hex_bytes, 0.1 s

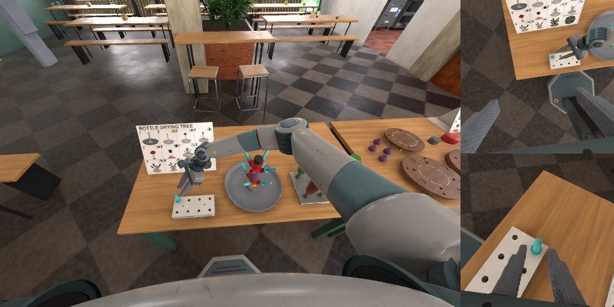R -238 694 342, -52 81 -27, -46 0 89, 36. L -383 97 288, 0 100 0, 100 0 7, 128. Base. Camera 819, 0 77 64, 100 0 0

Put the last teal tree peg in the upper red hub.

8038018047FC801808B8B7FF8067FE800800800000800800800
